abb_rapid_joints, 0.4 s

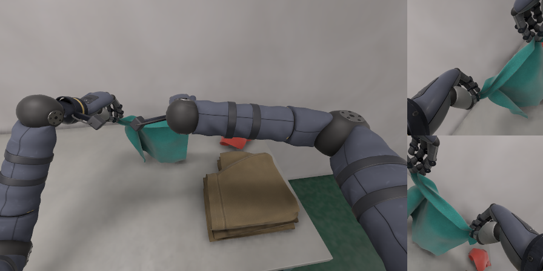R joints 87 11 -85 100 27 -84 75, 598 74 1042, 42 -1 -91, 89 21 41, 1, tips 15 38 125, 20 53 126, 3 54 126, -12 47 122, -28 49 110. L joints 34 36 -5 114 40 -78 4, 604 284 1047, 42 -3 -91, -87 28 -41, 0, tips 15 -42 123, 21 -58 126, 4 -56 126, -12 -50 122, -27 -52 109. Torso joints 671. Base. Head 0 42. Camera 134 0 1389, 74 0 -67, 0 -100 0
T_ROB_R: MoveAbsJ [87.1,11.1,-85.5,99.6,27.4,-84.0,75.4], vmax, fine, tool0;
T_ROB_R: g_MoveTo 0.7;
T_ROB_R: Set_thumb [14.5,37.8,124.8];
T_ROB_R: Set_index [20.4,53.1,126.2];
T_ROB_R: Set_middle [3.1,54.1,125.8];
T_ROB_R: Set_ring [-12.3,47.0,121.6];
T_ROB_R: Set_little [-28.0,49.3,109.6];
T_ROB_L: MoveAbsJ [33.9,36.0,-5.1,114.5,39.6,-77.8,4.2], vmax, fine, tool0;
T_ROB_L: g_MoveTo 0.4;
T_ROB_L: Set_thumb [14.9,-41.6,122.9];
T_ROB_L: Set_index [21.0,-58.0,125.8];
T_ROB_L: Set_middle [3.8,-56.1,125.5];
T_ROB_L: Set_ring [-12.2,-50.2,121.7];
T_ROB_L: Set_little [-27.1,-52.4,108.8];
Set_torso [670.5];
Set_base [0.0,0.0,0.0];
Set_head [0.0,41.9];

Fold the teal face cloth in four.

T_ROB_R: MoveAbsJ [87.1,18.8,-82.8,107.1,25.1,-83.2,72.3], vmax, fine, tool0;
T_ROB_R: g_MoveTo 0.0;
T_ROB_R: Set_thumb [16.5,55.7,118.4];
T_ROB_R: Set_index [19.8,41.4,121.7];
T_ROB_R: Set_middle [3.9,47.7,122.8];
T_ROB_R: Set_ring [-12.3,47.6,121.9];
T_ROB_R: Set_little [-27.9,49.2,109.6];
T_ROB_L: MoveAbsJ [37.2,31.6,-9.6,119.7,30.8,-81.1,10.5], vmax, fine, tool0;
T_ROB_L: g_MoveTo 0.0;
T_ROB_L: Set_thumb [17.0,-53.4,118.2];
T_ROB_L: Set_index [20.3,-48.0,122.7];
T_ROB_L: Set_middle [4.2,-51.2,123.3];
T_ROB_L: Set_ring [-12.2,-50.1,121.7];
T_ROB_L: Set_little [-27.0,-52.4,108.8];
Set_base [0.2,0.0,0.0];
